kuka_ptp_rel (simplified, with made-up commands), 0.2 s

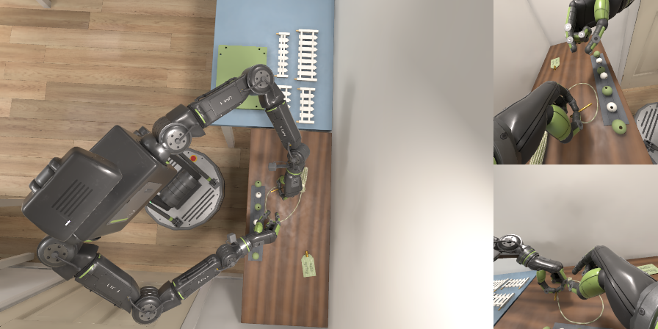R joints 67 5 -96 77 17 -3 110, 443 260 163, -30 81 -50, 84 47 26, 6, tips 15 32 124, 15 62 125, 6 44 75, -10 40 66, -22 40 59. L joints 47 80 -73 95 -59 39 145, 406 356 69, -18 -29 -94, -86 51 1, 0, tips 18 -37 107, 20 -51 108, 7 -45 62, -10 -43 56, -22 -42 51. Torso joints 461. Base. Camera 326 243 1263, -7 8 -99, 73 69 0

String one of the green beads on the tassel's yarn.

R: PTP_REL {A1 1.35, A2 0.83, A3 -0.30, A4 0.04, A5 0.30, A6 -1.14, A7 -0.17}
R: GRIP(5.9)
L: PTP_REL {A1 -2.27, A2 1.25, A3 0.26, A4 1.76, A5 4.54, A6 -7.04, A7 1.09}
L: GRIP(0.4)
